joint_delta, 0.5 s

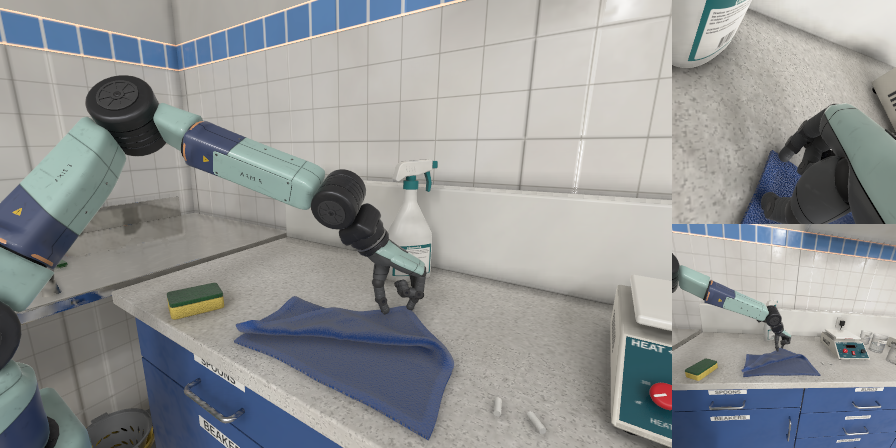R joints 83 -45 118 92 68 38 -42, 364 525 906, 0 0 -100, 62 79 0, 21, tips 15 22 124, 15 71 125, 6 44 74, -10 40 66, -22 39 59. Camera 634 -13 1202, -59 77 -23, 80 61 -1

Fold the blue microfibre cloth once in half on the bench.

R497504501510503494493491t501506500i500493500m500500499r500500500l501500500
